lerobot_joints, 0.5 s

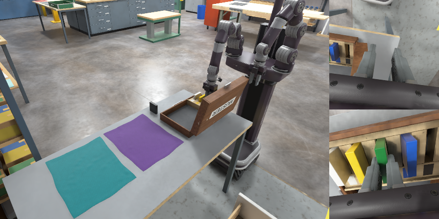R joints -11 47 17 104 -5 12 16, 427 -122 85, 2 -1 -100, 0 100 -1, 15. L joints -18 -2 24 132 -1 27 18, 287 117 259, 0 0 -100, 0 100 0, 32. Torso joints 793. Base. Camera 1581 612 893, -57 -59 -57, -73 69 1
{"right_j1.pos": -11.0, "right_j2.pos": 46.8, "right_j3.pos": 16.6, "right_j4.pos": 103.9, "right_j5.pos": -5.0, "right_j6.pos": 11.5, "right_j7.pos": 15.8, "right_grip.pos": 16, "left_j1.pos": -17.8, "left_j2.pos": -2.3, "left_j3.pos": 24.1, "left_j4.pos": 131.6, "left_j5.pos": -0.5, "left_j6.pos": 26.7, "left_j7.pos": 18.2, "left_grip.pos": 34, "t1.pos": 793.4, "forward.pos": 0.0, "left.pos": 0.0, "turn_left.pos": 0.0}

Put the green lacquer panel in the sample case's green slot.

{"right_j1.pos": -10.9, "right_j2.pos": 48.6, "right_j3.pos": 17.1, "right_j4.pos": 102.6, "right_j5.pos": -5.4, "right_j6.pos": 10.5, "right_j7.pos": 16.1, "right_grip.pos": 0, "left_j1.pos": -17.8, "left_j2.pos": -2.2, "left_j3.pos": 24.1, "left_j4.pos": 131.6, "left_j5.pos": -0.5, "left_j6.pos": 26.7, "left_j7.pos": 18.1, "left_grip.pos": 34, "t1.pos": 793.4, "forward.pos": 0.0, "left.pos": 0.0, "turn_left.pos": 0.0}
